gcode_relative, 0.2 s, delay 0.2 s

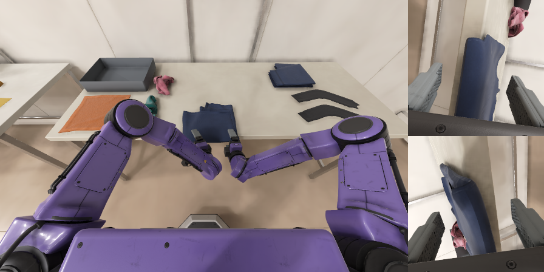R 522 -133 829, 93 7 -35, -35 0 -94, 90. L 522 47 829, 88 34 -33, 35 0 94, 87. Base. Head 0 54. Camera 123 0 1419, 58 0 -81, 0 -100 0

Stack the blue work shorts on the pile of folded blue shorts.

T1 G91 G1 X1.0 Y0.0 Z-0.2 A0.0 B0.0 C0.0 S86.8
T2 G91 G1 X1.2 Y0.4 Z0.4 A0.0 B0.0 C0.0 S86.5
